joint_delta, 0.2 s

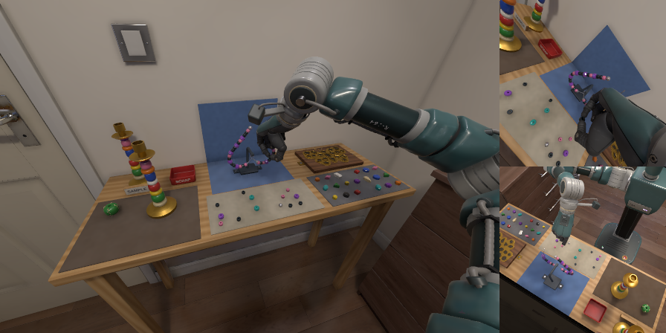R joints 118 61 -92 109 -94 82 -147, 525 -215 145, -1 -12 -99, 97 24 -4, 1, tips 18 34 106, 19 56 108, 7 44 64, -10 42 58, -22 41 52. Torso joints 443. Base. Head -18 33. Camera 137 -31 402, 79 -25 -55, -30 -95 0

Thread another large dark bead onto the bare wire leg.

R543458512427523554453499t500504498i501497499m500500500r500499500l500499500 B500500500
